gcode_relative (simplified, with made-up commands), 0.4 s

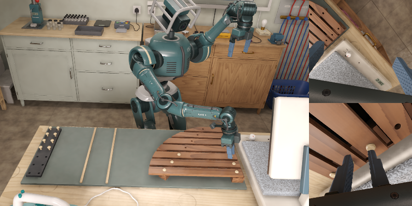R 668 -116 84, 25 11 -96, -41 91 0, 25. L 416 118 450, 0 0 -100, 0 100 0, 110. Base. Camera 1174 -985 952, -66 52 -55, 59 81 5

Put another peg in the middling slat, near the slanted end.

T1 G91 G1 X-53.0 Y-65.8 Z12.2 A-0.5 B1.7 C-11.6 S24.7
